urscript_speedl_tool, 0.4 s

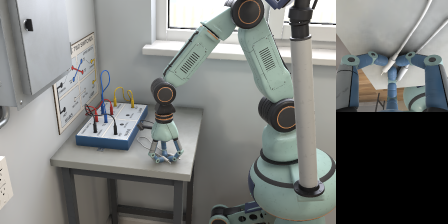R 0 666 1026, 4 100 -6, 80 0 60, 16, tips 0 -17 133, 14 8 132, -13 8 133. Base. Camera 1465, 1 43 90, 100 -1 0

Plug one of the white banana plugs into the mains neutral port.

speedl(in_tool([0.000, 0.000, 0.000, 0.00, 0.00, 0.00]), a=5)
rq_move(250)
set_thumb([0.000, 0.020, -0.009])
set_index([-0.021, -0.013, -0.013])
set_middle([0.017, -0.009, -0.016])
set_base([0.000, 0.000, 0.000])
